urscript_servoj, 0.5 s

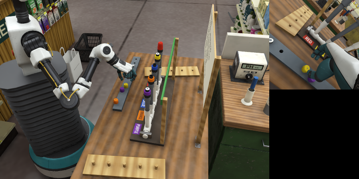R joints 16 50 130 28 -102 52, 448 -403 78, 2 -1 -100, 86 -51 2, 40, tips 15 19 124, 24 74 125, 6 74 125, -10 40 66, -21 39 60. Torso joints 267. Base. Camera 31 -1376 906, 33 68 -65, 89 -46 -3
servoj([0.2803, 0.8766, 2.2646, 0.4933, -1.7886, 0.9034])
rq_move(149)
set_thumb([0.015, 0.019, 0.124])
set_index([0.024, 0.074, 0.125])
set_middle([0.006, 0.074, 0.125])
set_ring([-0.010, 0.040, 0.066])
set_little([-0.021, 0.039, 0.060])
set_torso([0.267])
set_base([0.000, 0.000, 0.0000])

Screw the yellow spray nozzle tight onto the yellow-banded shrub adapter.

servoj([0.1917, 0.9261, 2.2820, 0.5148, -1.7229, 0.9722])
